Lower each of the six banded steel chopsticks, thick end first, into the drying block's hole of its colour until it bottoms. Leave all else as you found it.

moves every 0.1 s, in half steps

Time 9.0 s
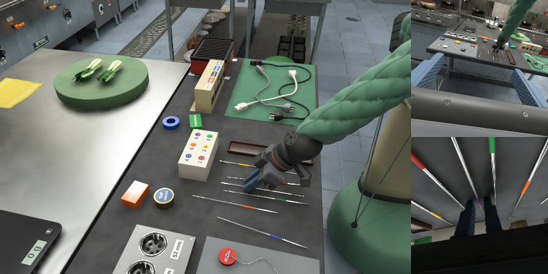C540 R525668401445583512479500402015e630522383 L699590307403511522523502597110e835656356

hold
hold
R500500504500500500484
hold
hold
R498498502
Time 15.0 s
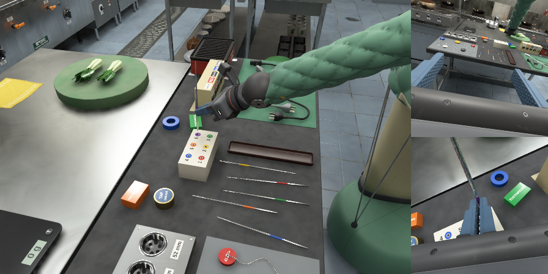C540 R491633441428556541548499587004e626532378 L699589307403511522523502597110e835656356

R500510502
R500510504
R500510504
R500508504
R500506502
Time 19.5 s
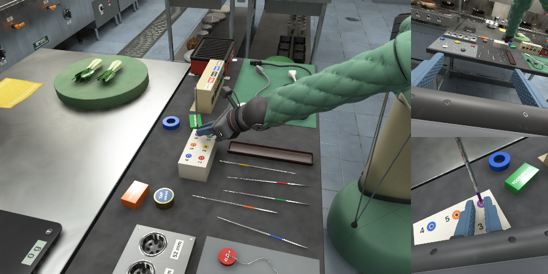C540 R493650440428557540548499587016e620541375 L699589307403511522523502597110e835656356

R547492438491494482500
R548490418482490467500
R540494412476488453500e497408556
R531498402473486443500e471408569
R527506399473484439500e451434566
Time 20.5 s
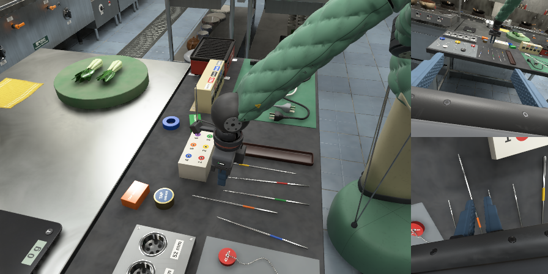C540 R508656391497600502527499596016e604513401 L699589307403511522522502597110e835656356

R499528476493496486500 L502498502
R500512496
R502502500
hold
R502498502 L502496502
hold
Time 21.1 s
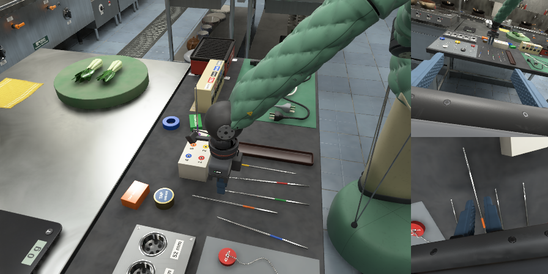C540 R507659390500600500526500597016e598516402 L699589307403511522523502597110e835656356

R506502498
R514510493
R525524489
R531538484
R527540487 L502498502
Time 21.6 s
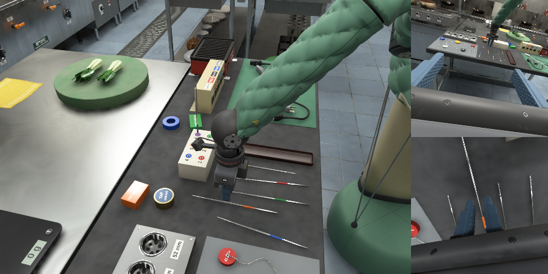C540 R512664387500600500526500597016e599518400 L699589307403511522523502597110e835656356

R516532493e491530480
R506520500e489524486
R502510502500502498484e493522486
hold
R502498502500500500500
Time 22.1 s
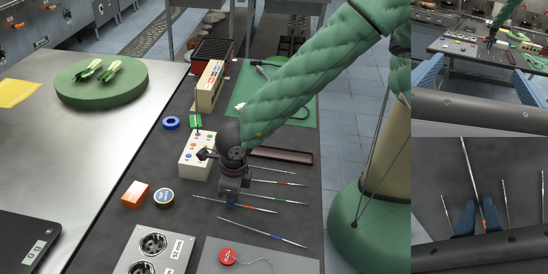C540 R514670386500600500526500596005e598520399 L699589307403511522523502597110e835656356

hold
hold
R500494502
R500488502
R500466504500500504500
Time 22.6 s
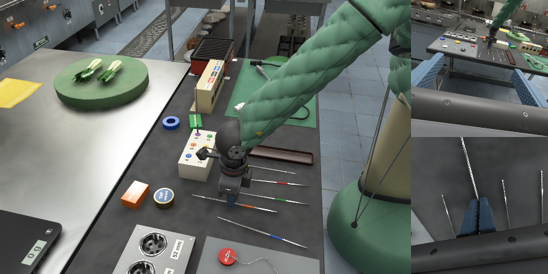C540 R513669386500600500526500597004e598520399 L699589307403511522523502597110e835656356

R502438508502500510500
R503412514507498524500
R503398522512498541500
R503392528514498551500
R502394534515498555500
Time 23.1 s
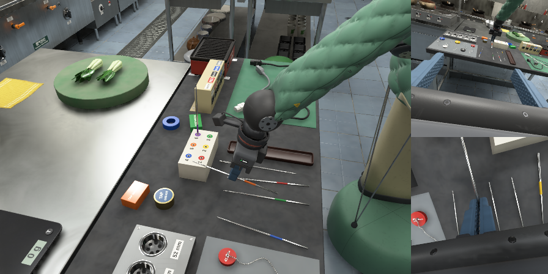C540 R514645391470595508525500597004e622510394 L699589307403511522523502597110e835656356

R500398542515498557500
R498400550515498557500
R499410558515500553500
R497418564512500547500
R499442558510500532500
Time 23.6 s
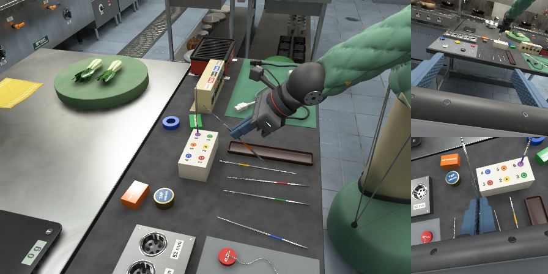C540 R514622404431570517524500597004e653510388 L700590307403511522523502597110e835656356

R498468546505500516500
R497488530
R497496514500500502500
hold
hold
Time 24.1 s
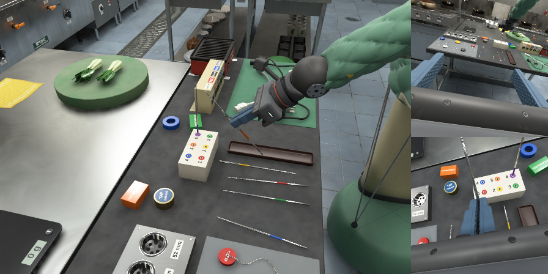C540 R514620409428567518524500597004e655508389 L699589307403511522523502597110e835656356

hold
hold
hold
R494500508
hold
hold
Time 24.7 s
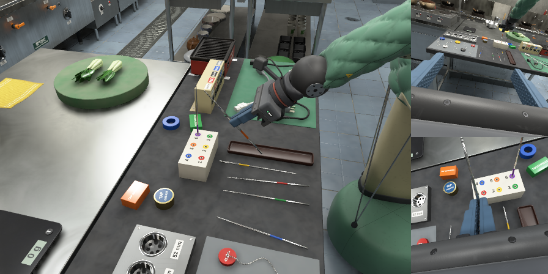C540 R514620410428567518524500597004e654508390 L699589307403511522523502597110e835656356

hold
R488498511500500504500
R475496521503500512500
R456494536508500532500
R442492547512500551500
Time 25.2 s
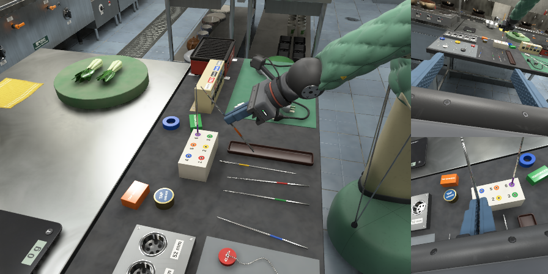C540 R509619413421558519524500597004e651511388 L700589307403511522523502597110e835656356

R434492549515500565500
R432494551517500569500e461654406
R434496553515500565500e444654421
R437498555513500555500
R448504547508500534500e454626452
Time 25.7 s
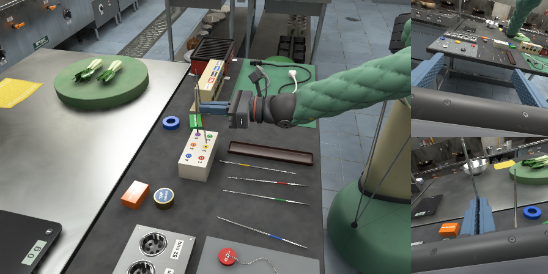C540 R494618424403511524524500597004e637541371 L699590307403511522523501597110e835656356

R466508534e471584471
R481506519e483542487
R492504510e494524492
Re500518494
hold
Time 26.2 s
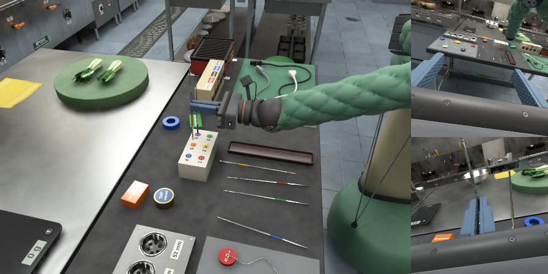C540 R487620430403500524524500597004e632550368 L699589307403511522523502597110e835656356

R498500502
hold
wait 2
R502498502
hold
R502498502
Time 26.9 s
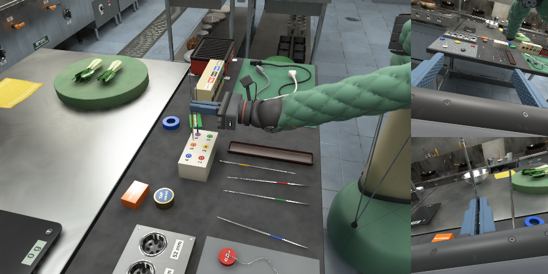C540 R487620430403500524524500597004e632550368 L699589307403511522523502597110e835656356

R500498502
hold
hold
R498500502
R498504504
R500508504
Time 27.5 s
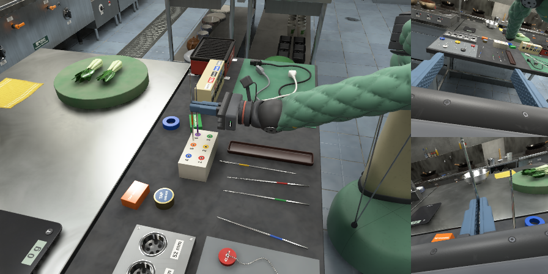C540 R487621430403500524524500597004e632550368 L699589307403511522523502597110e835656356

R500510504
R500510502
R498510502
R498510502
R498508504e500518494
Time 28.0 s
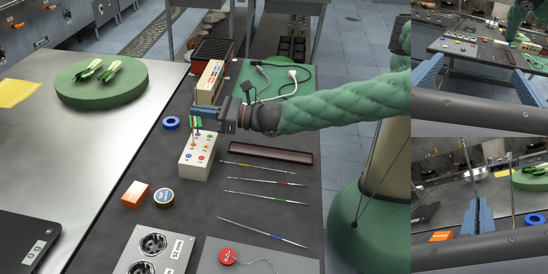C540 R487624430403500524524500597004e631553367 L699589307403511522523502597110e835656356

R500504504e504518494
R500504504e504518494
R500506502e506522492
R498508502e504522492
R498510502e502522492
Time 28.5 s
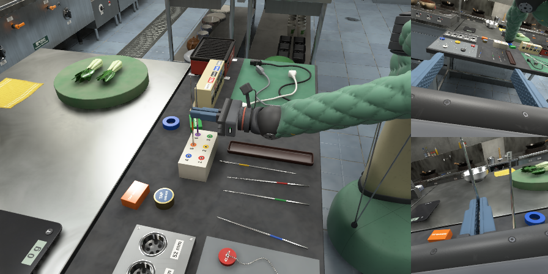C540 R487626430403500524524500597004e631555367 L699589307403511522523502597110e835656356

R500510504e500520494
R500510504e504524492
R500510504e502522494
R498510502
R498510502
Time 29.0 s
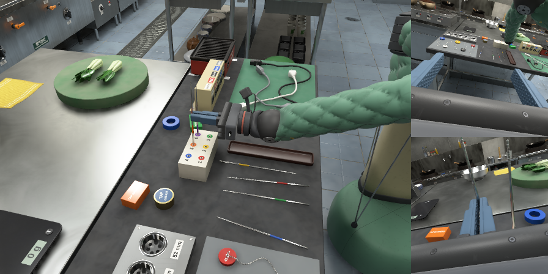C540 R487629430403500524524500597004e630557366 L699589307403511522523502597110e835656356

R500510502
R500510502
R500510502
R500510502
R500510502
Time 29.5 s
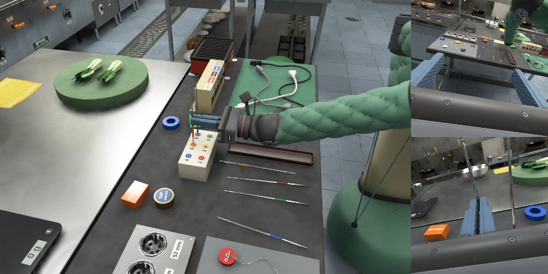C540 R487632430403500524524500597004e629560365 L699589307403511522523502597110e835656356

R498510502
R498510504
R500508504
R500508504e504518494
R500510502e500518496
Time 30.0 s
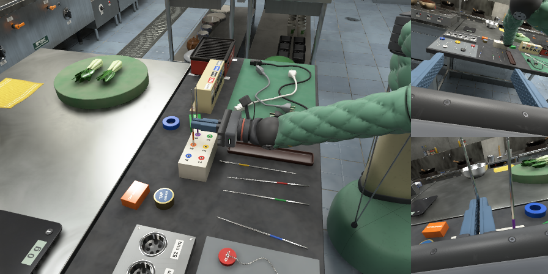C540 R487635430403500524524500597004e628562365 L699589307403511522523502597110e835656356

R498510502
R498508502
R500506504
R500506504
R500504504
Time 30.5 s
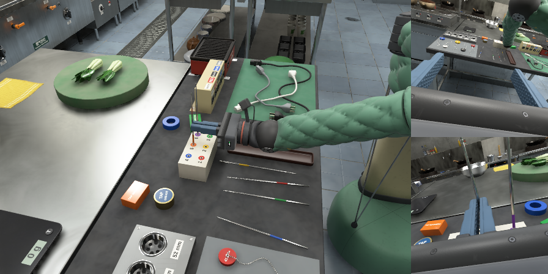C540 R487637430403500524524500597004e628564365 L699589307403511522523502597110e835656356

R500508502500500500500
R498510502
R498500502
hold
hold
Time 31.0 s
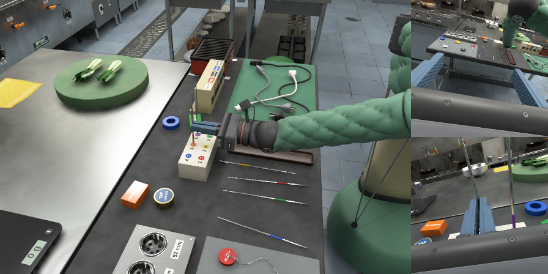C540 R487637430403500524524500597004e628565364 L699590307403511522523502597110e835656356

hold
hold
hold
R500500502500500500512
hold
hold
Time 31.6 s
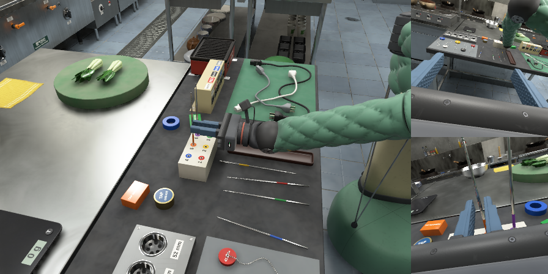C540 R487637430403499524524500597016e628565364 L699590307403511522523502597110e835656356

hold
R500498504
R506498502
R516496493500500498500
R539498470498500490500e552484494
R558502449495502480500e576460496
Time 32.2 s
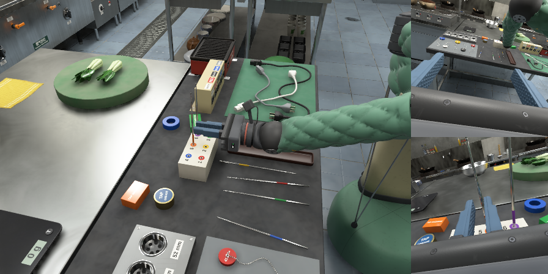C540 R489637428403501524524500597016e633563364 L699589307403511522523502597110e835656356

R565506429490506460500e585414512
R560508423483508443500e573390529
R550512425481508435500 L500496504
R541516432481506437500
R535518430481506437500e556514489 L496498502
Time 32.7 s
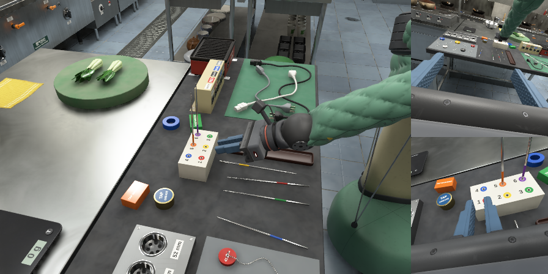C540 R506640408416548525529500596016e649538371 L700589307403511522523502597110e835656356

R533518428481506439500e549546476
R535522426479506439500e521540479
R537524426477508435500e476504499
R536526424475508431500
R534532422475508429500
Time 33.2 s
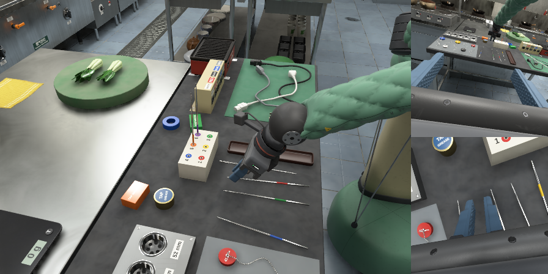C540 R516647387458589515535500594016e649536371 L700590307403511522523502597110e835656356

R532536420475508431500
R531544428477506445500
R523546441484504463500
R516538465491504478500 L502498502
R506524490
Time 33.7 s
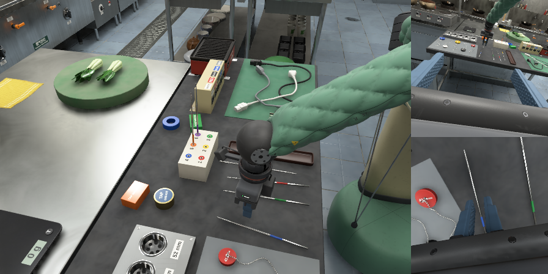C540 R523657369499600501539499592016e630534376 L699590307403511522523502597110e835656356

R500510500
hold
R500498504
hold
R500500500e494510496
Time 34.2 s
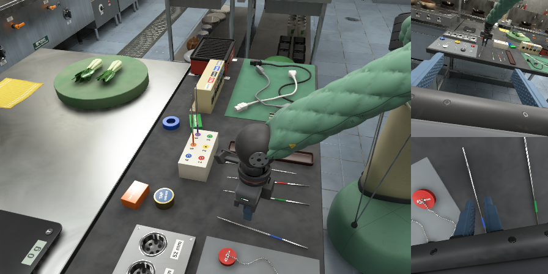C540 R523659369500600500540500592016e628534376 L699590307403511522523502597110e835656356

R508508496e498514494 L498496502
R516516491e505522488
R523532485
R525540481 L500498502
R519542487
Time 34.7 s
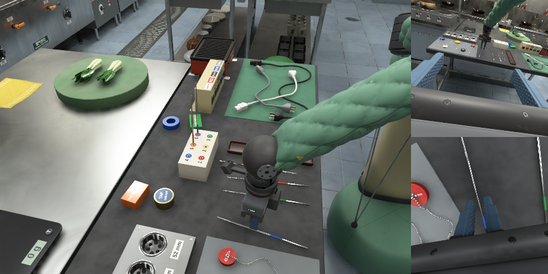C540 R527665366500600500540500592016e630537374 L699589307403511522523502597110e835656356

R510530496
R502516500
R500506502498500500484
hold
hold
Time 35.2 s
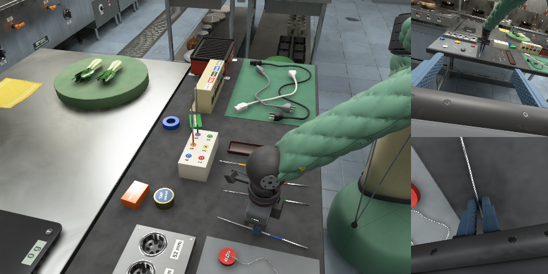C540 R529670365500600500540500592004e630539373 L699589307403511522523502597110e835656356

hold
hold
R498494502
R498482504
R496454510502498504500
R495428518504498510500
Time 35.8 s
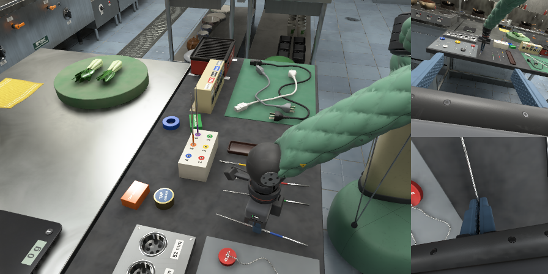C540 R528666365499600500539500592004e632537374 L699590307403511522523502597110e835656356

R492406532509494522500e566482495
R486400547514492533500e588490490
R481398555516492543500e600500487
R479404565518492545500
R475412571518490545500
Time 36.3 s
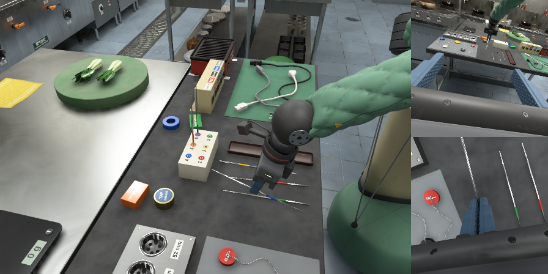C540 R525641377470595510533500594004e653531374 L700590307403511522523502597110e835656356

R472418579516490547500
R468426588514490547500
R468432592514492545500
R467444596512492541500e509474516
R470460592510494532500e481450529
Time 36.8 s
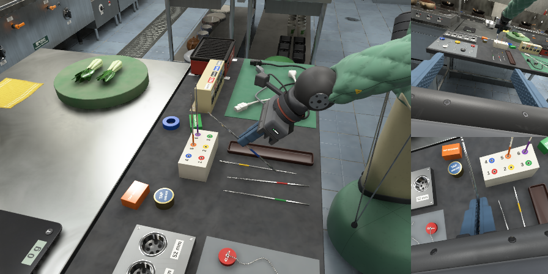C540 R518624396437576517526500597004e664525377 L700589307403511522523502597110e835656356

R475476573505498520500
R484488547
R493496522500500502500
hold
hold
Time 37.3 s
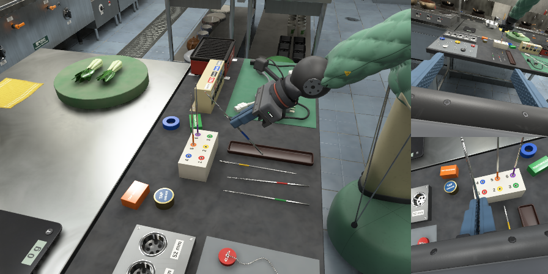C540 R514620409428567518524500597004e658513385 L699590307403511522523502597110e835656356

hold
hold
R496500506
R494500508
hold
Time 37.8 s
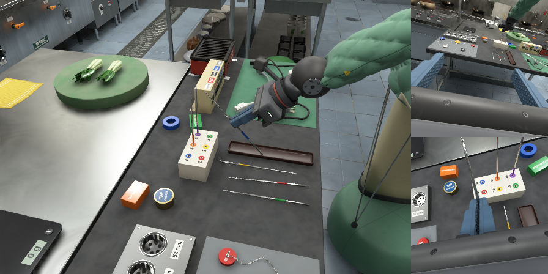C540 R514620409428567518524500597004e657513386 L699589307403511522523502597110e835656356

hold
R498500504
hold
hold
R484496507500500504500
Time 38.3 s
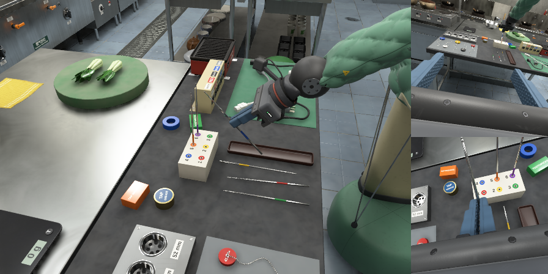C540 R514620409428567518524500597004e657512386 L700590307403511522523502597110e835656356

R471494511503500512500
R453494518508500532500
R441494521512500551500e451534478
R431494523515500563500e449578446
R425494522517498571500e452630416
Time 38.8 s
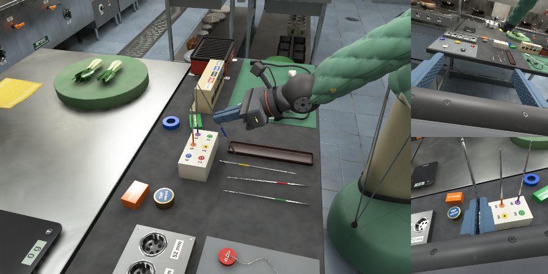C540 R501618413411539522524500597004e645515385 L699589307403511522523502597110e835656356

R423496522517498565500e448650412
R427500524513500555500e444650427
R441504521508500534500e452604454
R459510518
R479506513
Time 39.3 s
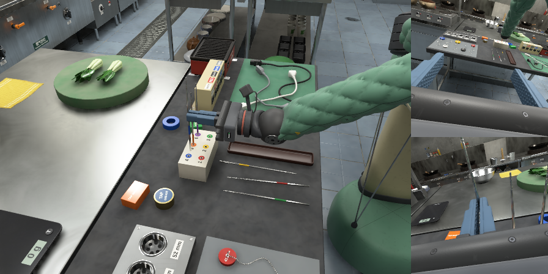C540 R485619417403500524524500597004e631540372 L699590307403511522523502597110e835656356

R492504508
R498500502
R498500500
hold
hold
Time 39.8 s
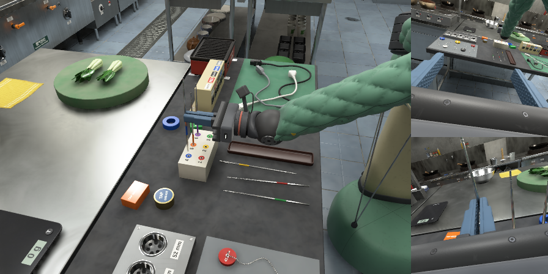C540 R483620418403500524524500597004e630542372 L699590307403511522523502597110e835656356

hold
hold
R502496502
R502496500
hold
R500498502
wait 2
